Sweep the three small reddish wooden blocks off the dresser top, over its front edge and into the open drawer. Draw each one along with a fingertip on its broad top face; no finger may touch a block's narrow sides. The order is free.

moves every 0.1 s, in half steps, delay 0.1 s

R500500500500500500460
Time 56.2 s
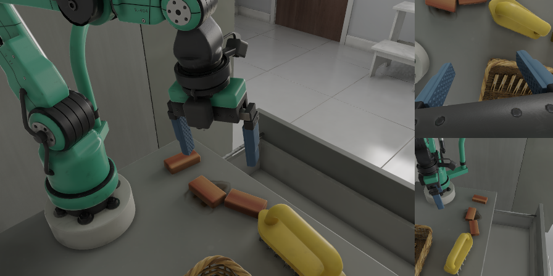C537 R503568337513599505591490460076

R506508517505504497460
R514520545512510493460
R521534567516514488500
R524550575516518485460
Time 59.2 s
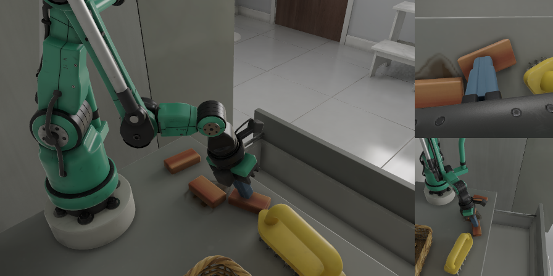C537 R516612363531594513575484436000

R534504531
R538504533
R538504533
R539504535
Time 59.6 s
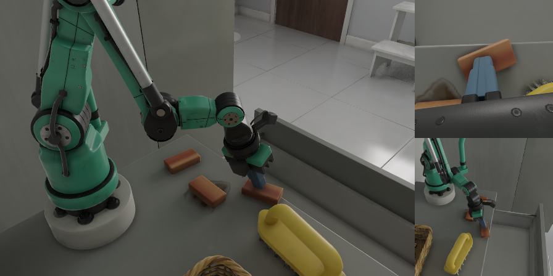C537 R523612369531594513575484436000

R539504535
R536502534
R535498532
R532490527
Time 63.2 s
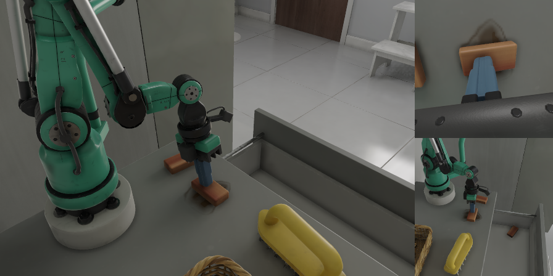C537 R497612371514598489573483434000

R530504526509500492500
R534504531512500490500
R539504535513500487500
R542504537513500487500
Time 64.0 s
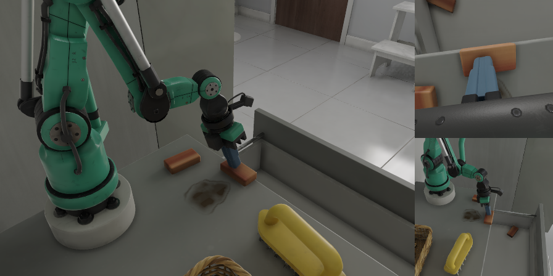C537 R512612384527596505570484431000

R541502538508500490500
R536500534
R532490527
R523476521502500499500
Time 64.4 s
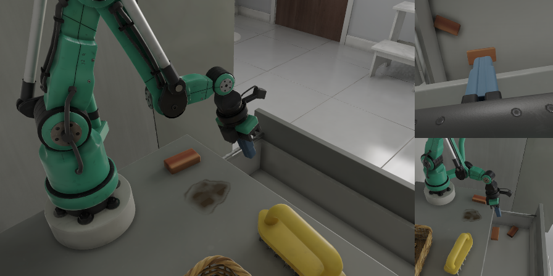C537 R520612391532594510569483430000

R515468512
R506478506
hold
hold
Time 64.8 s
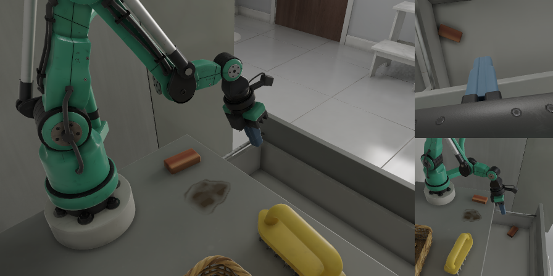C537 R523607393533594510569484430000

hold
hold
hold
hold
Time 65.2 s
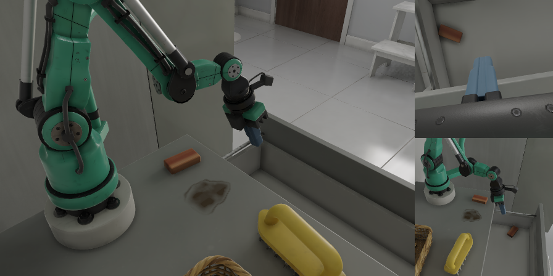C537 R523607393533594510569484430000

R467496493494494506500
R430490487488486510500
R409490487484480512500
R397496487482478513500
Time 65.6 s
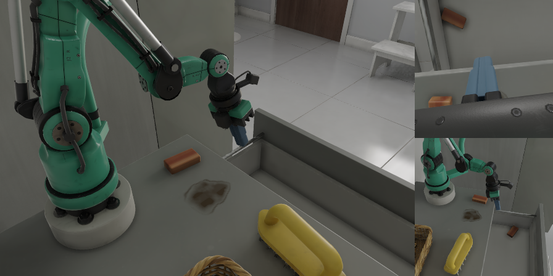C537 R513605392527596507575483436000

R392502486481478512500
R393508485481478512500
R414512488483482511500
R438514492483486511500
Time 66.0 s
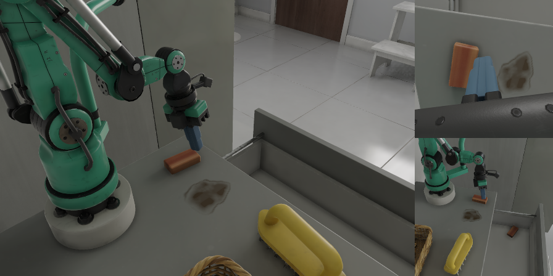C537 R490606389518598497586482452000

R467510497490492506500
R487504499
R497500499498500501500
R500500500
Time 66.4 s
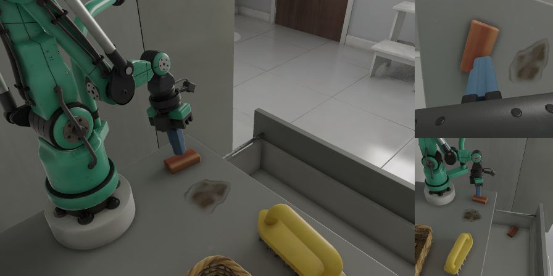C537 R484608388515598492589483457000

hold
R500502500
R501514502
R501524502
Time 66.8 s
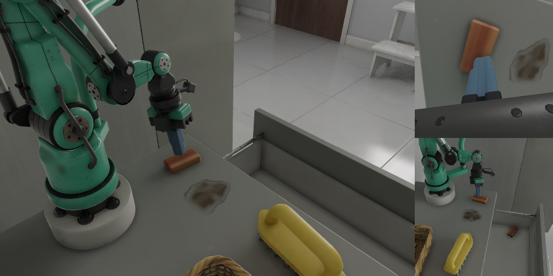C537 R484608388515598491589483457000

R501520502
R498512501
R498508501
R500506500
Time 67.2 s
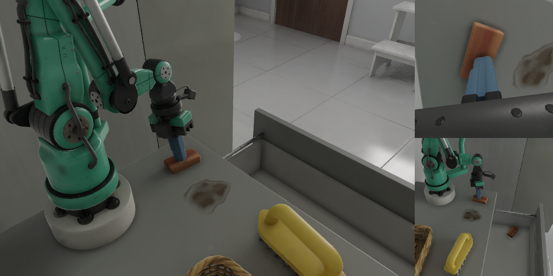C537 R484612389515598491589483457000

R506506501502500499500
R510506501
R519504504505500497500
R525504506507500496500
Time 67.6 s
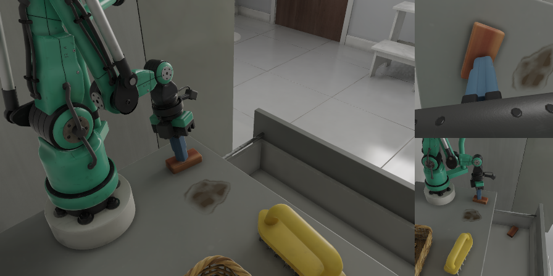C537 R485612389515599493589483457000

R530504507508500495500
R539504509511500495500
R549504509515500493500
R554504511515500490500
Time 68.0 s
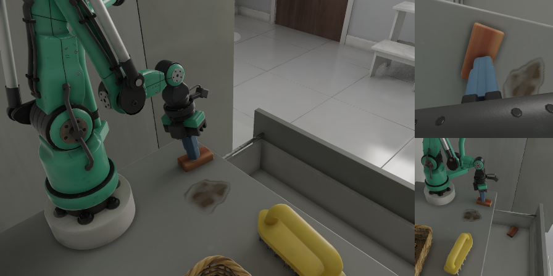C537 R492612390518598500588484456000

R554504511517500489500
R555504512517500489500
R555504512515500490500
R557504511515500490500
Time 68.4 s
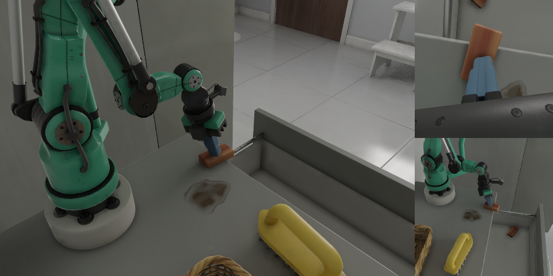C537 R503612392524596511587484454000

R557504511512500493500
R555504512508500495500
R550500511505500497500
R543490508
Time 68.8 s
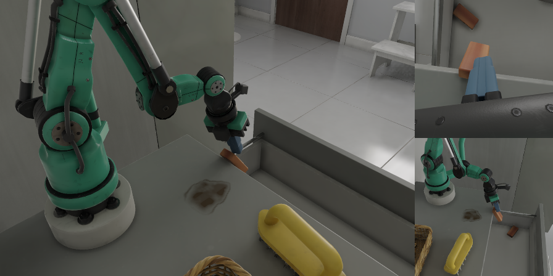C537 R515612395528594519586484452000

R528476506
R517468504
R507478500
R503492501
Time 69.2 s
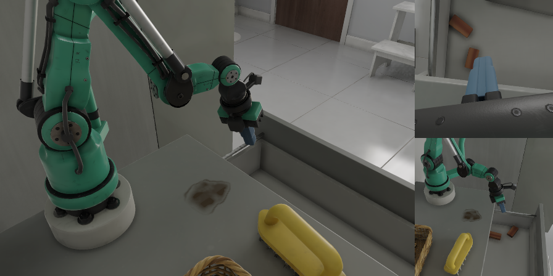C537 R520607396528594519586484452000

hold
hold
R494468494500500500540
R487436487500500500540
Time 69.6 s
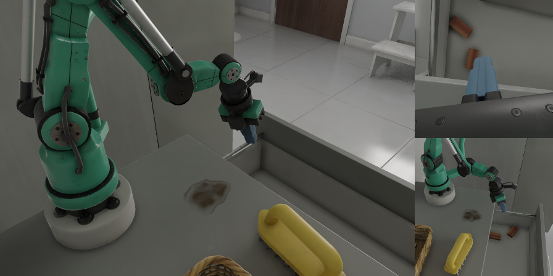C537 R520607396528594519586484452000

R484418486500500500540
R485408488500500500540
R489422490500500500540
R494440494500500500540
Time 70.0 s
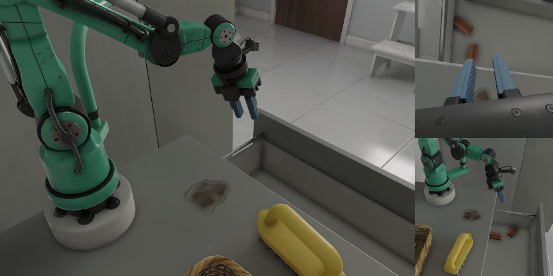C537 R517588393528594519586484452032

R498466497500500500536
hold
hold
hold
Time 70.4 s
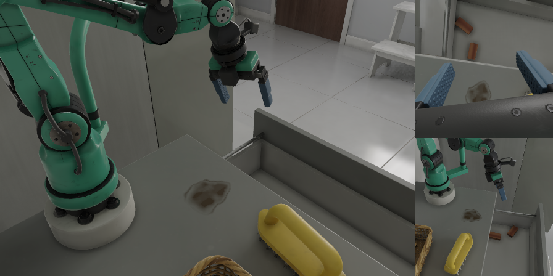C537 R517582392528594519586484452076

hold
hold
hold
hold
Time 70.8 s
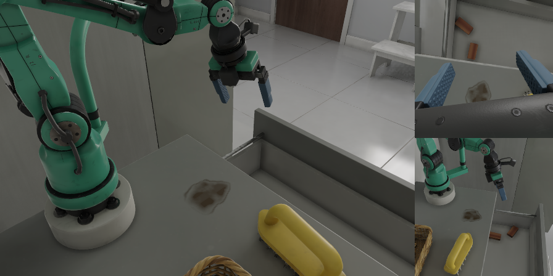C537 R517582392528594519586484452076

hold
hold
hold
hold
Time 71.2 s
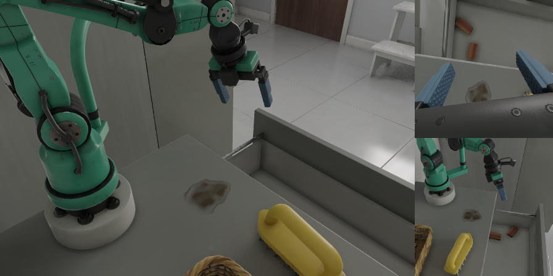C537 R517582392528594519586484452076

done
